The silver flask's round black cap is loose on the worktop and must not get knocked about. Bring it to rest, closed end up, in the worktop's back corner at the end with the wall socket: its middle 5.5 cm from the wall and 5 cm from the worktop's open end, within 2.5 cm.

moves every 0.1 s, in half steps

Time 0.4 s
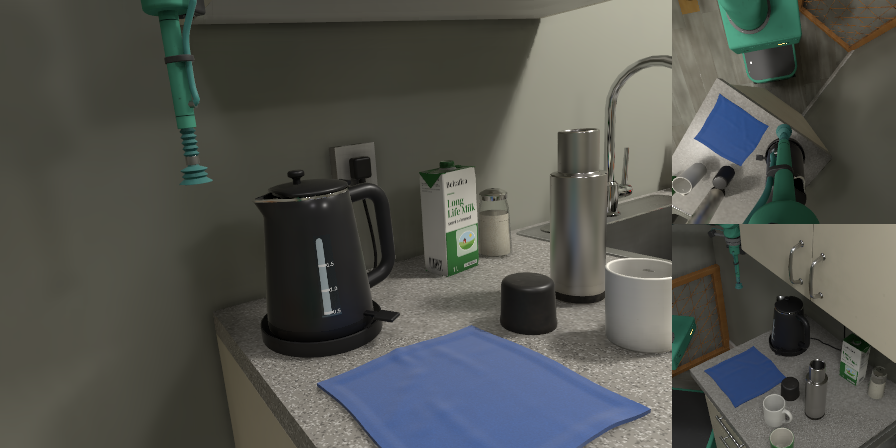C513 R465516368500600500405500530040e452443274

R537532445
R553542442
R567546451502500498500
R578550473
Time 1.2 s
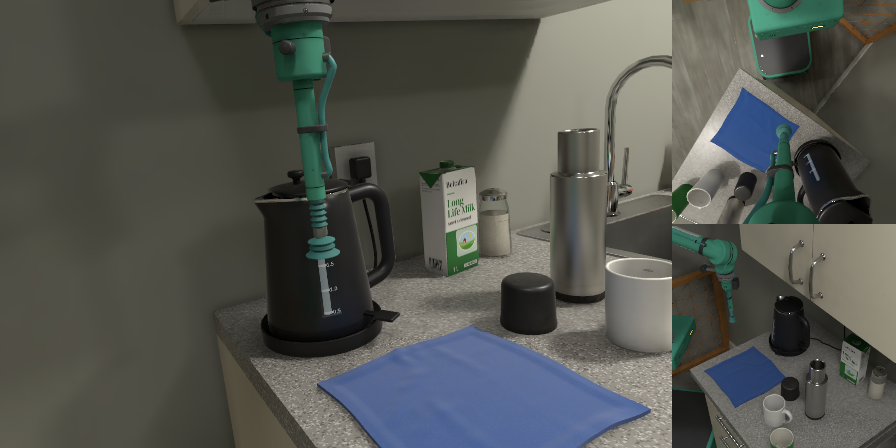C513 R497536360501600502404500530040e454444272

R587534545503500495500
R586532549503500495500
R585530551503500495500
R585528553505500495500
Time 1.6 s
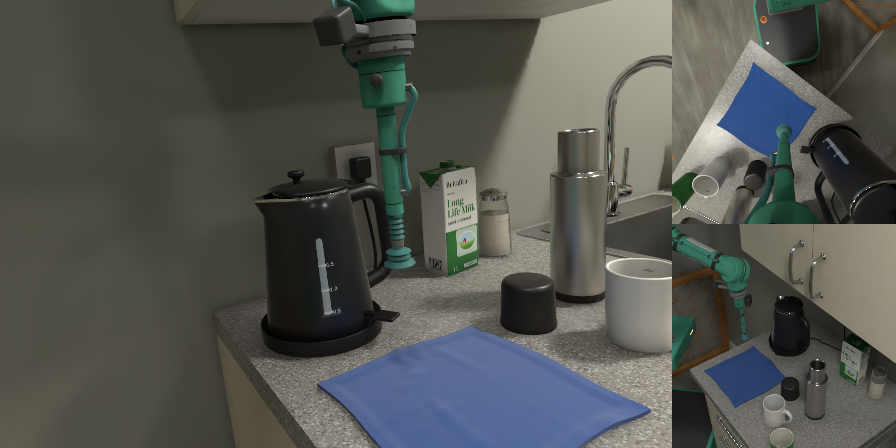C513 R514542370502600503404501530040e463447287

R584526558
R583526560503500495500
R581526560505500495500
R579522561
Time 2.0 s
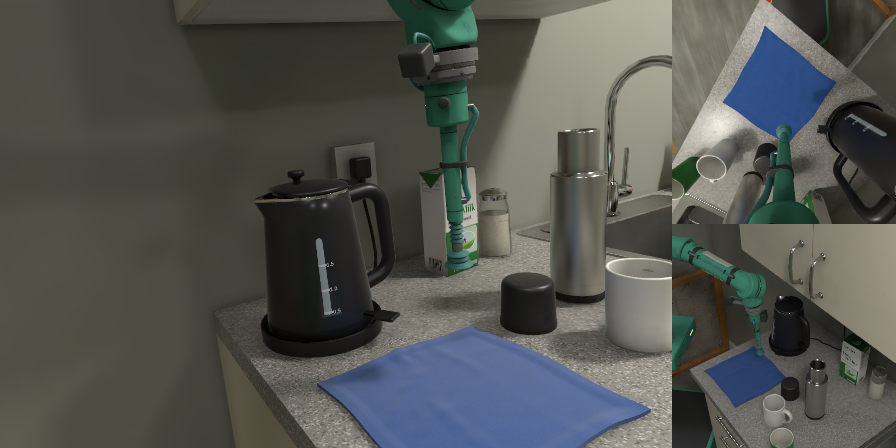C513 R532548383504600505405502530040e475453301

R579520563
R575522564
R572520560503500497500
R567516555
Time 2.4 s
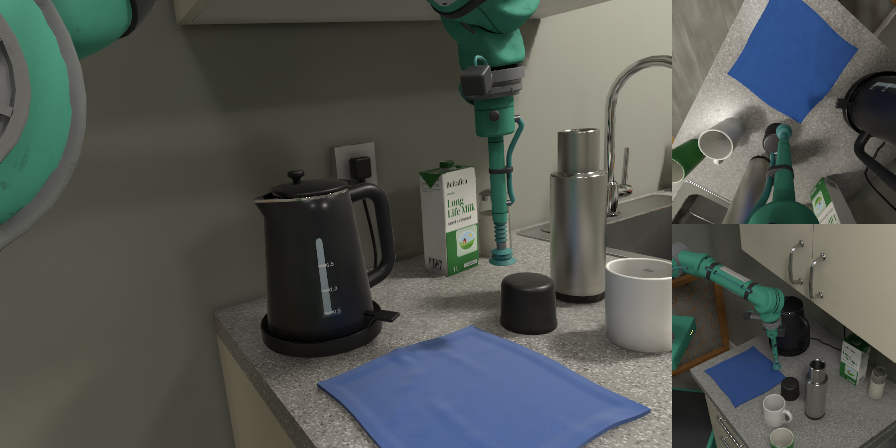C513 R551554398505600506405502530040e488465316

R560512550
R548510543
R533506530
R520502516
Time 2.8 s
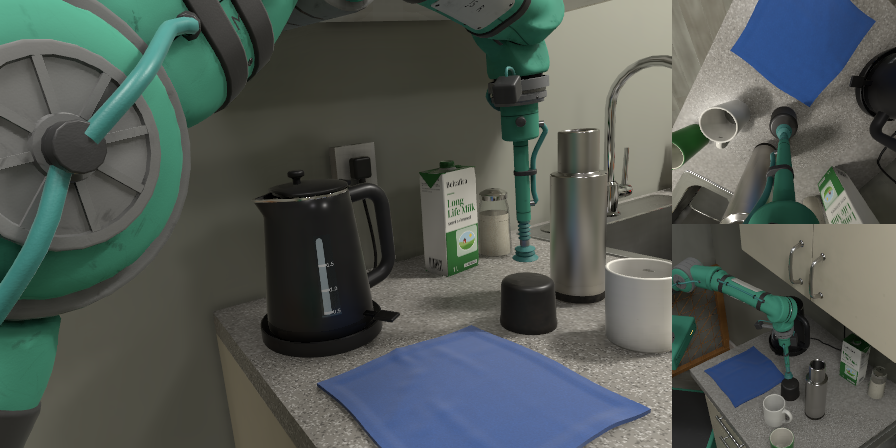C513 R560556406505600506405503530040e497476325

hold
hold
hold
hold
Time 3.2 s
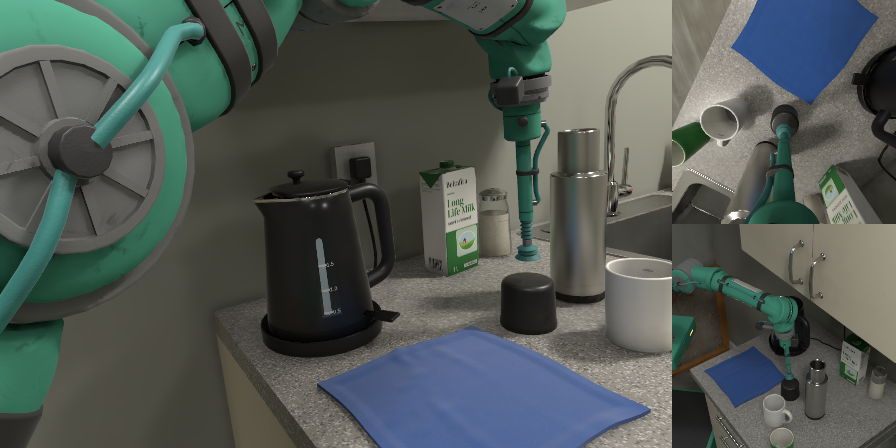C513 R561556407505600507405503530040e497476326

hold
R498496498
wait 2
R499498496
hold
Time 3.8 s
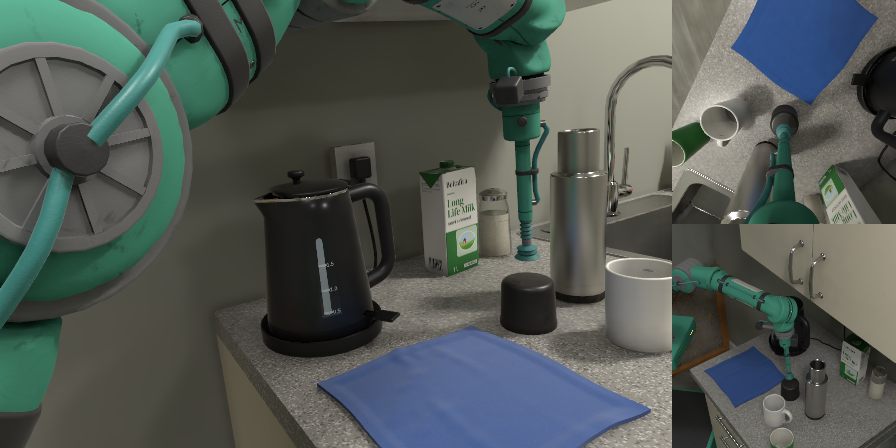C513 R561556406505600507405503530040e497476325

R500498498
R498510498
R498522498
R500530500
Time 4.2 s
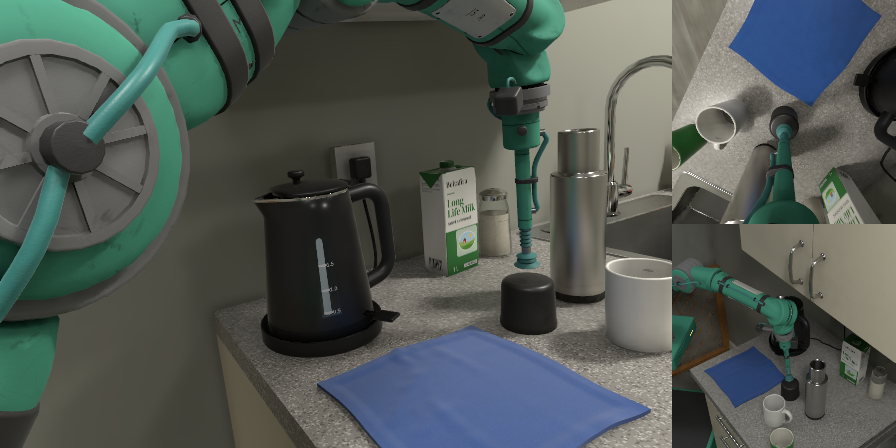C513 R560560406505600507405503530040e497476325

R500530500
R500526500
R500516500
R500508500
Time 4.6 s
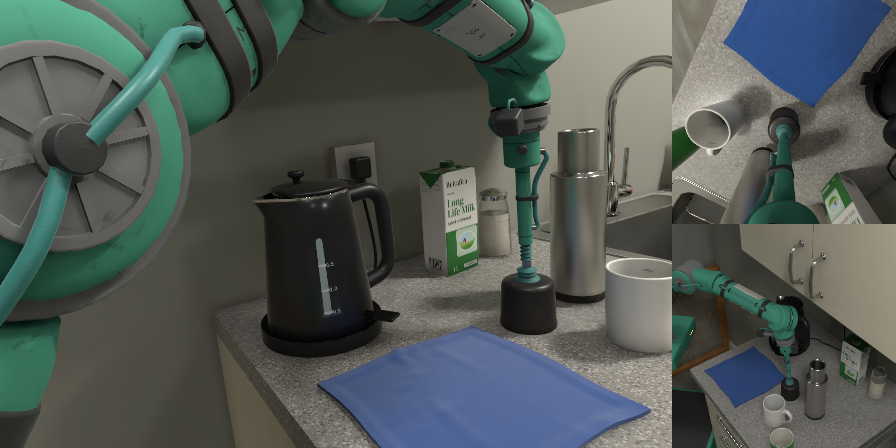C513 R561565407505600507405503530040e498478326

hold
hold
R500498498500500500460
hold
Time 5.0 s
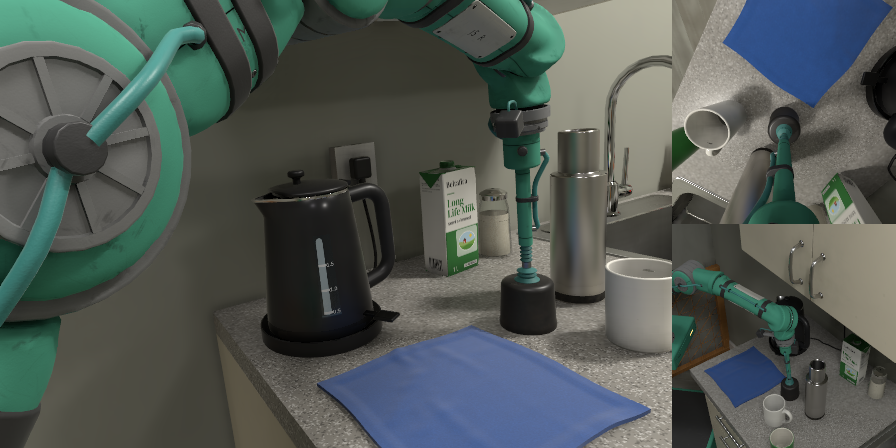C513 R561565407505600507405503530040e498478326

hold
hold
hold
hold
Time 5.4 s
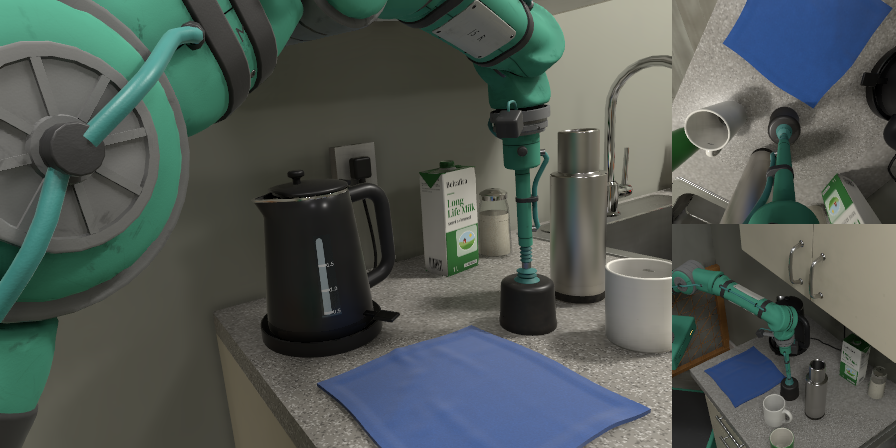C513 R561565406505600507405503530000e498478326

R500498500
R500492500
R500482500
R500474500
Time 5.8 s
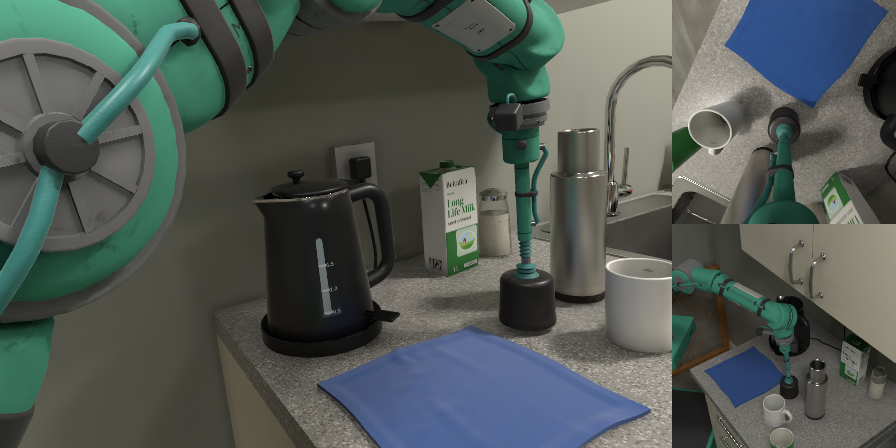C513 R560562406505600507405503530000e497477326

R500474500
R500484500
hold
hold
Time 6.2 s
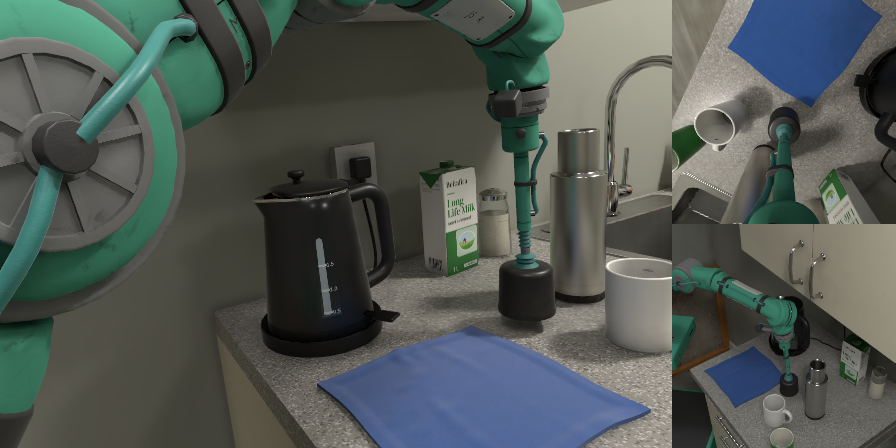C513 R560560406505600507405503530000e497476325

hold
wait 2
R502502502
R505502503
hold
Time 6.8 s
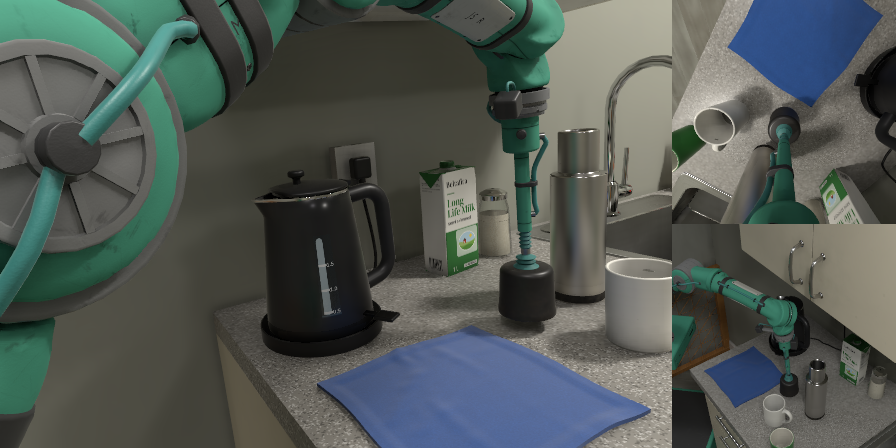C513 R560560406505600507405503530000e497477326

hold
hold
R486500493
R470500484
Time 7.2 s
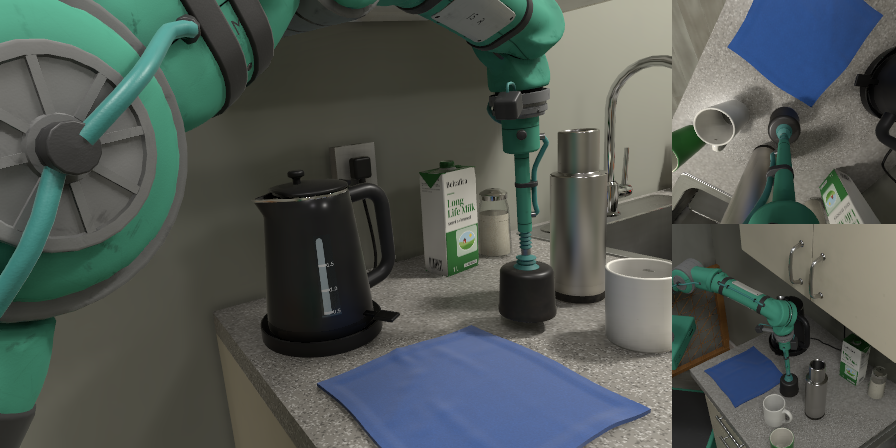C513 R559560406505600507405503530000e497476325

R449498472
R433498463
R419498456
R412500454
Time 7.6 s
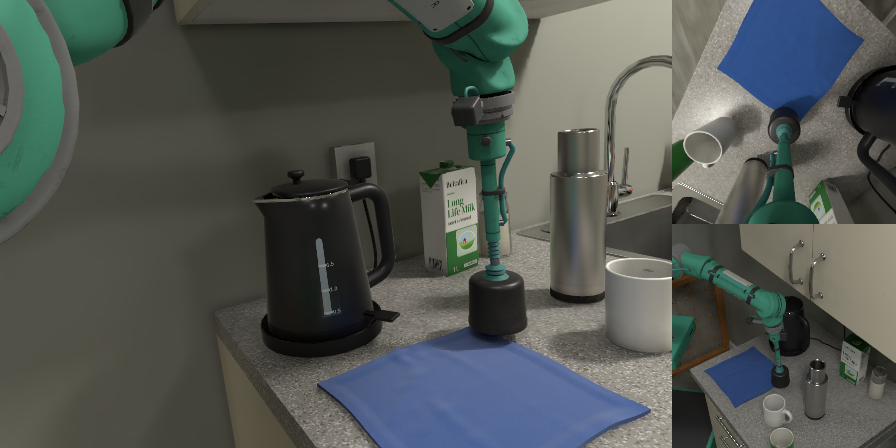C513 R548560399506600508405503530000e486465316

R408500452
R406500455
R403500460
R404502461
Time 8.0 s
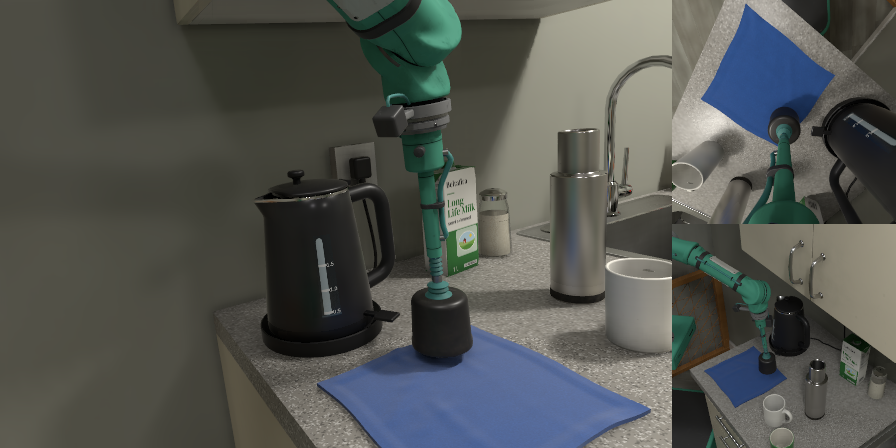C513 R527560389506600508405504530000e473455304

R402500464
R401500468
R399500477
R398502483
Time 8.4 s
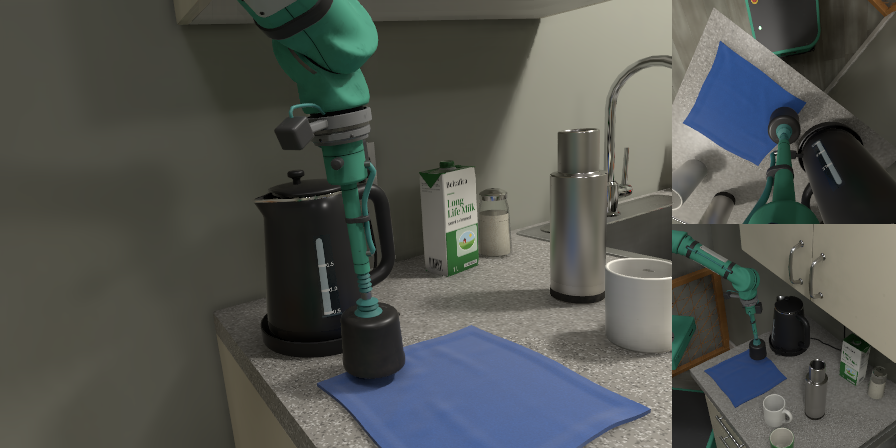C513 R502561381506600507405504530000e462450293

R398502493
R398500502498500502500
R399500514
R399502526
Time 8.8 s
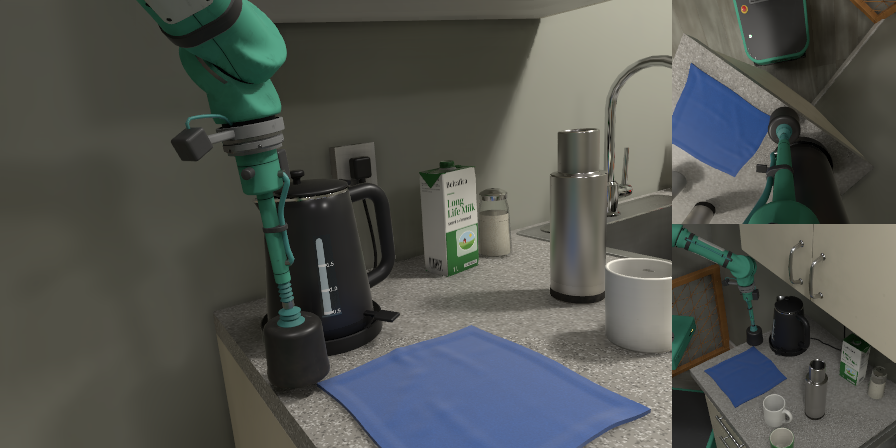C513 R479561381506600507405504530000e456449289

R405502541
R412500556
R423502570
R431502578
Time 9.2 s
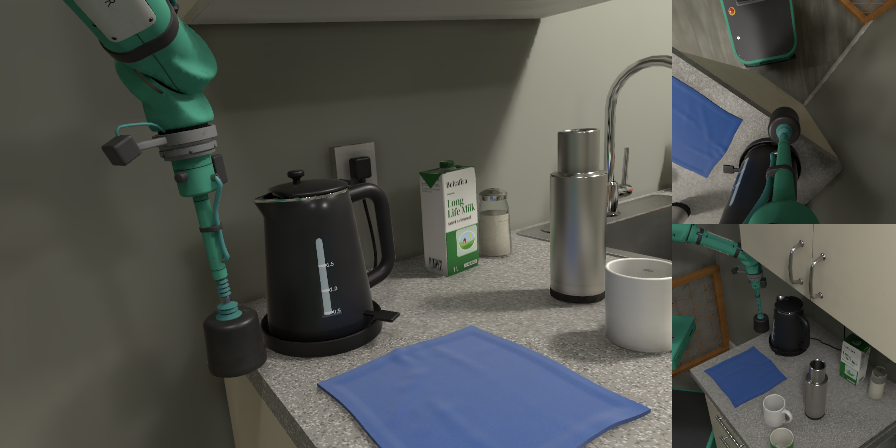C513 R460561392506600506405504530000e452451298

R446500590
R460500597
R476502599
R491500600
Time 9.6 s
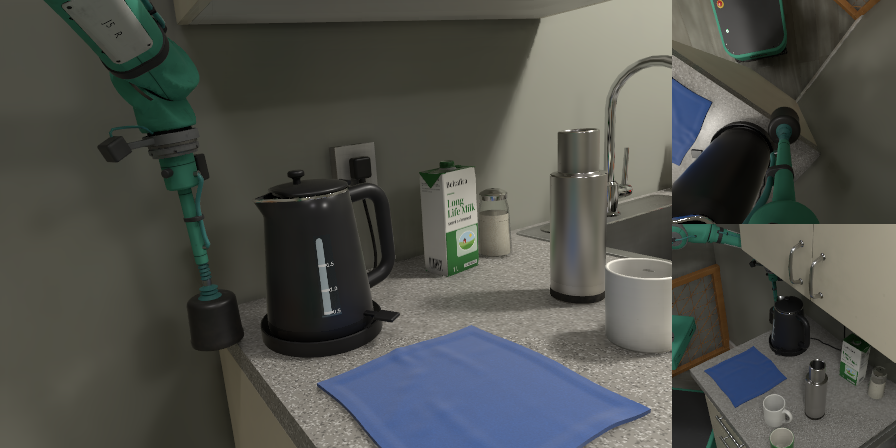C513 R450561413506600505405504530000e450459316

R503500591
R513502579
R518502564
R520500553
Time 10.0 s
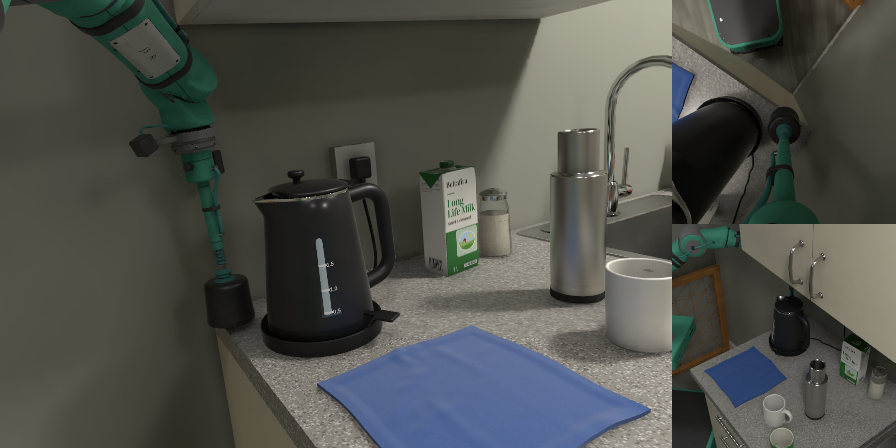C513 R452562430505600506405503530000e450468331

R519500543
R516502535
R511508524
R507512515
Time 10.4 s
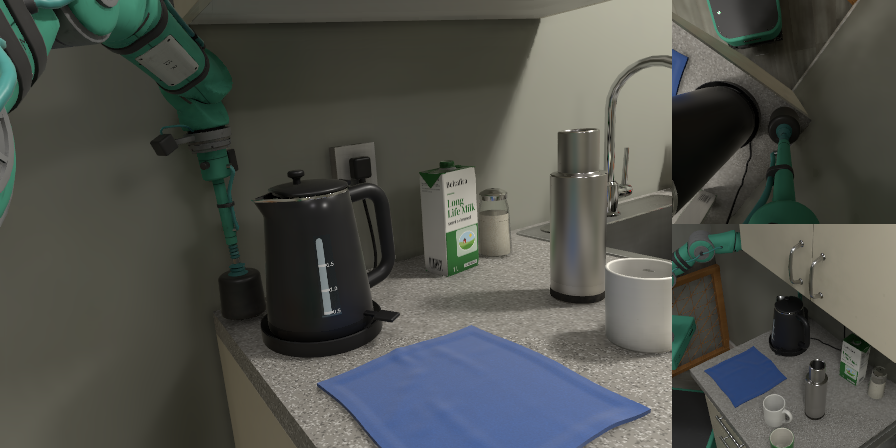C513 R455562437505600506405503530000e451473338

R504516509
R503516503
hold
R502506500
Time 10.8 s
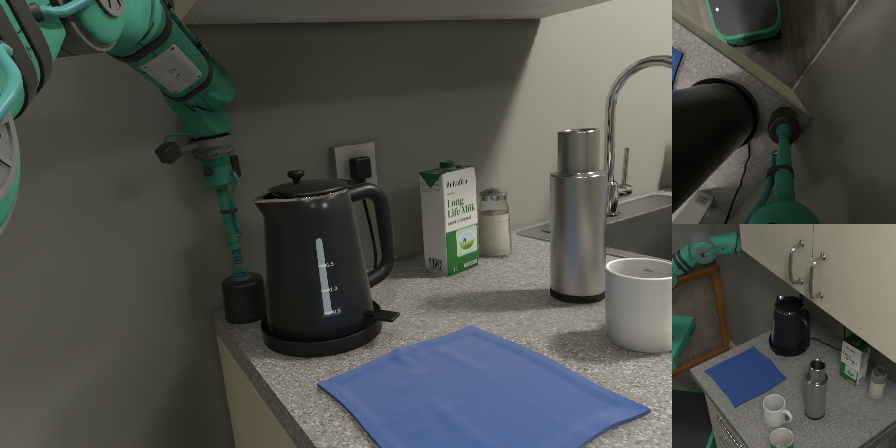C513 R456565438505600507405503530000e452474339

hold
hold
R502506500500500500530
hold
hold
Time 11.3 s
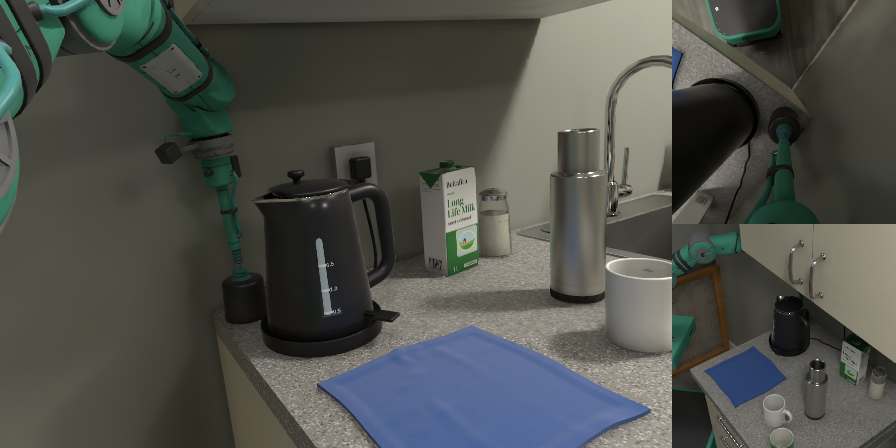C513 R456565438505600507405503530000e452474338

hold
R500498500
hold
R500494498
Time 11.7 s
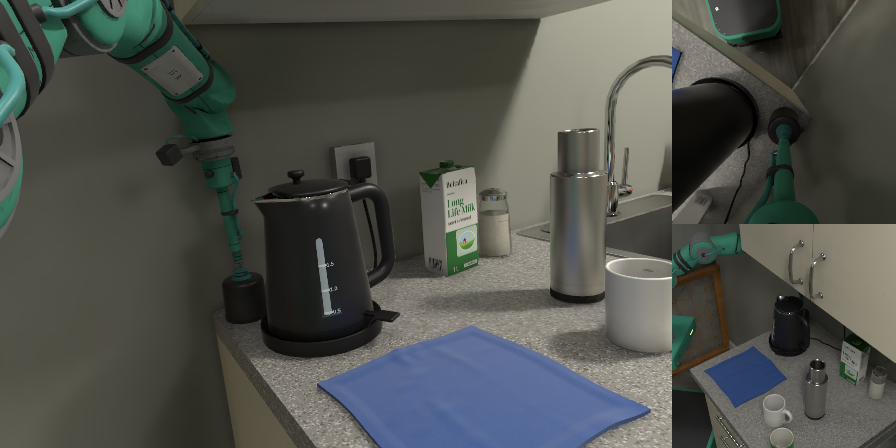C513 R456566439505600507405503530040e452474338

R499482496
R492470490
R476466476
R457468460
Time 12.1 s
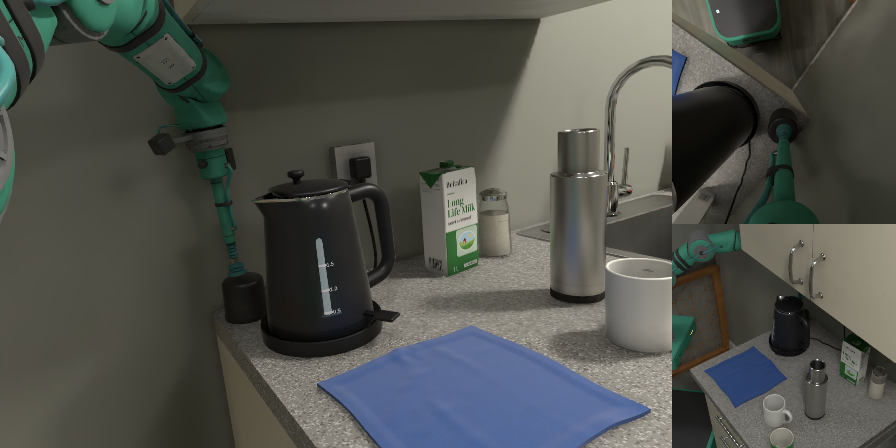C513 R453561437505600507405503530040e451472336

R439474444
R430474433
R432474433498500500500
R444474440
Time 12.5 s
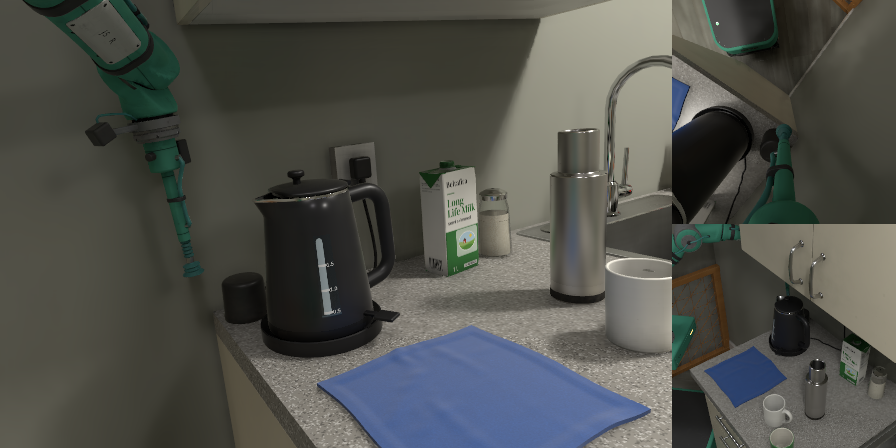C513 R441556425505600507405503530040e445463324

R462482455
R478486474
R490492490
R499496496
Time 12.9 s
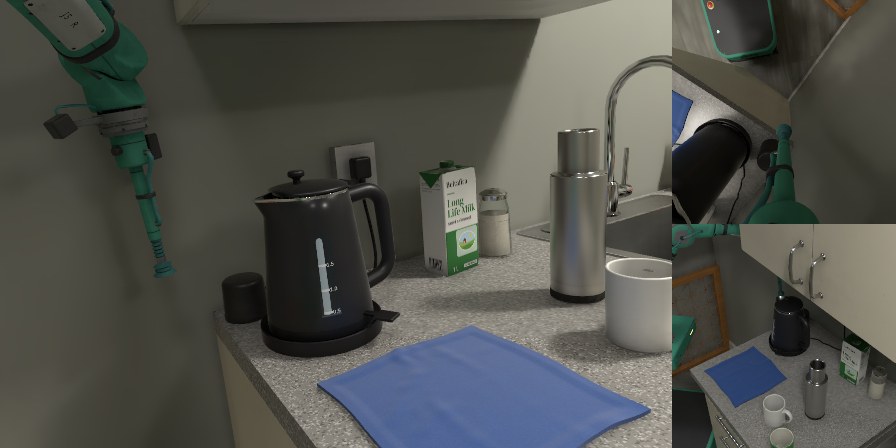C513 R433553417505600507405503530040e443459319

hold
hold
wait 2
R502496498
hold
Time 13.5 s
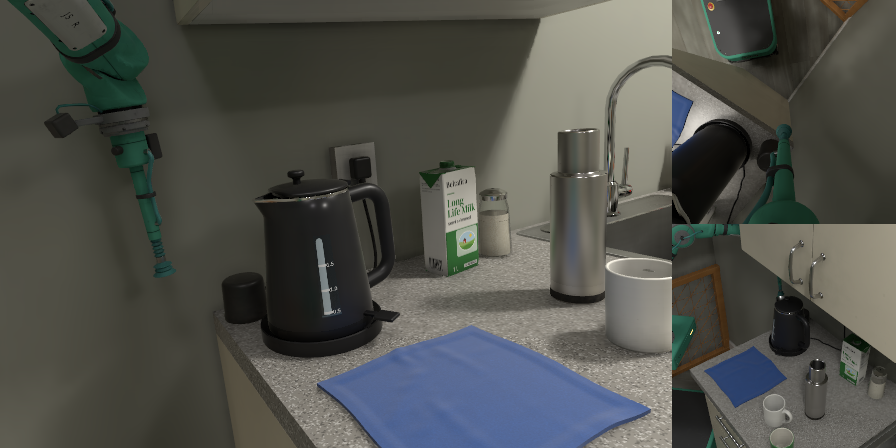C513 R433553417505600506405503530040e443459319

R501496496
hold
hold
hold
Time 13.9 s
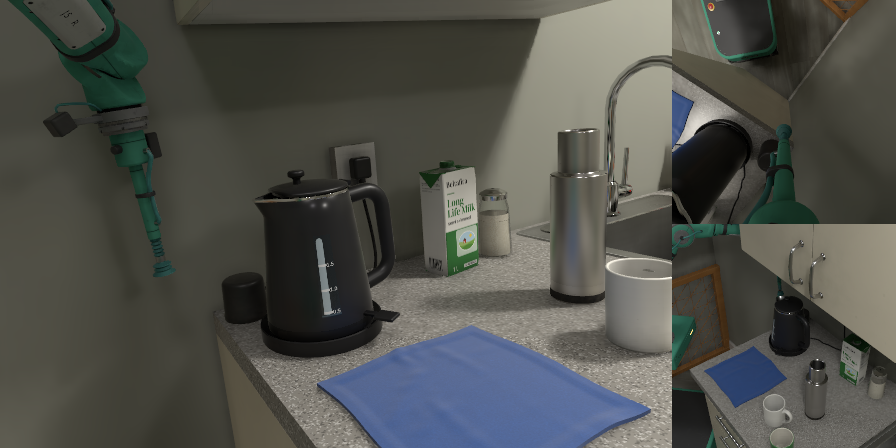C513 R433553417505600506405503530040e443459318

hold
hold
hold
hold
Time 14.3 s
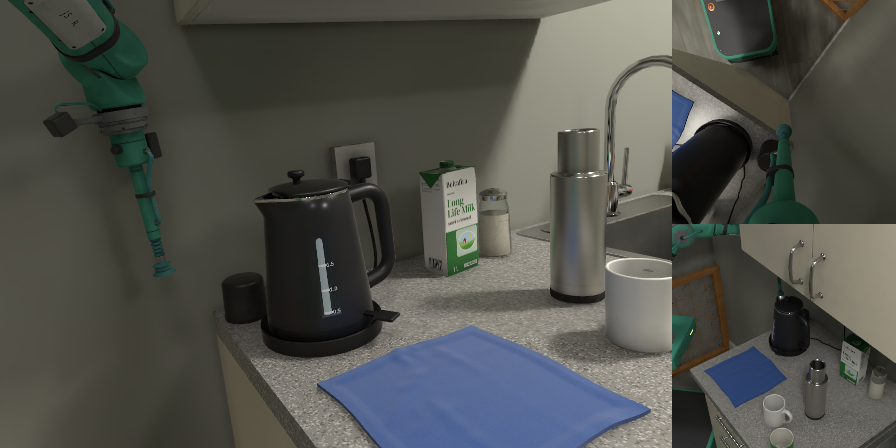C513 R433553417505600506405503530040e443459318

hold
hold
hold
hold
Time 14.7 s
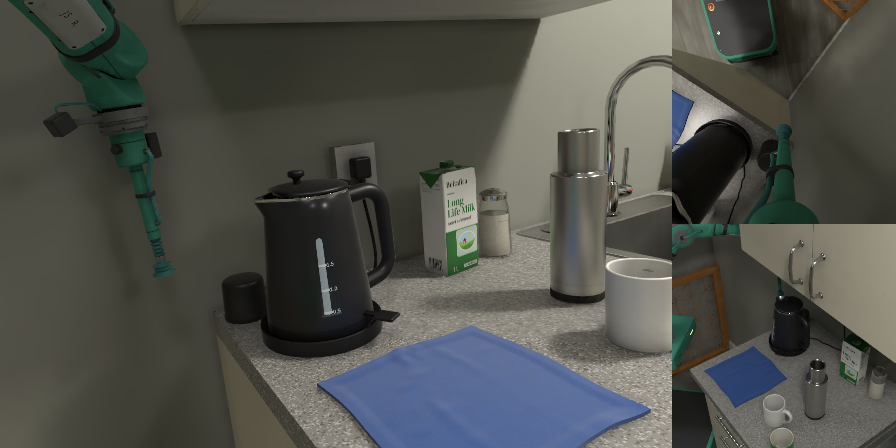C513 R433553417505600506405503530040e443459318

done
